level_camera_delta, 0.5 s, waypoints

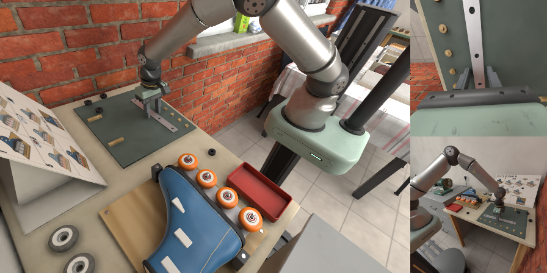R -137 504 637, 0 100 0, -65 0 -76, 39. Base. Camera 526, 10 69 72, 99 -14 0

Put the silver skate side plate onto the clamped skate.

R501486499500500500461 B500500500
